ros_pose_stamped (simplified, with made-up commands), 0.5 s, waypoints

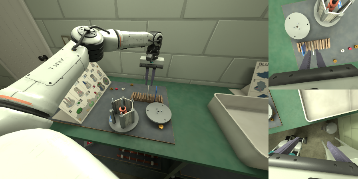R 383 -348 289, 0 0 -100, 0 -100 0, 128. L 612 226 158, 0 0 -100, -36 93 0, 21. Head 32 38. Camera 143 46 489, 67 42 -62, 53 -85 0
right_pose: {position: {x: 0.3834, y: -0.3483, z: 0.2894}, orientation: {x: -1.000, y: 0.000, z: 0.000, w: 0.001}}
right_gripper: {position: 0.1280}
left_pose: {position: {x: 0.6118, y: 0.2259, z: 0.1578}, orientation: {x: -0.181, y: 0.984, z: 0.001, w: 0.001}}
left_gripper: {position: 0.0213}
head: {pan: 0.562, tilt: 0.663}

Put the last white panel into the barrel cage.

right_pose: {position: {x: 0.3835, y: -0.3482, z: 0.2892}, orientation: {x: -1.000, y: 0.001, z: 0.000, w: 0.000}}
left_pose: {position: {x: 0.6116, y: 0.2248, z: 0.1205}, orientation: {x: -0.180, y: 0.984, z: 0.000, w: 0.001}}
